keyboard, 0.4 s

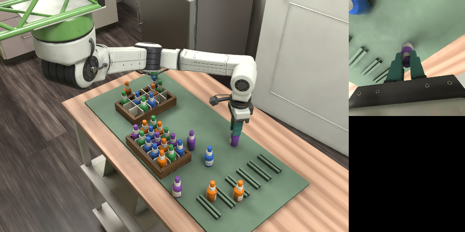R 220 903 920, 0 100 0, -14 0 99, 18. Base. Camera 992, 0 67 74, 100 0 0

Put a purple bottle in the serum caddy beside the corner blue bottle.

> a34 r72 w26 e2 x18
